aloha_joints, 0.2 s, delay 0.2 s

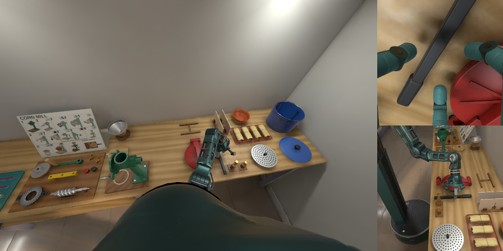R joints 32 22 76 -35 -79 -118, 439 -294 39, 0 0 -100, 6 100 0, 64, tips 0 -39 153, 35 20 153, -36 21 152. Torso joints 785. Base. Camera 104 -17 823, 60 -13 -79, -22 -98 0
[0.550, 0.390, 1.326, -0.618, -1.379, -2.051, 0.43, 0.000, -0.039, 0.153, 0.035, 0.020, 0.153, -0.036, 0.021, 0.152, 0.785, 0.000, 0.000, 0.000]

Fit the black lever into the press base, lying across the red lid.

[0.549, 0.390, 1.254, -0.628, -1.320, -2.006, 0.33, 0.000, -0.031, 0.153, 0.027, 0.015, 0.153, -0.029, 0.017, 0.152, 0.785, 0.000, 0.000, 0.000]
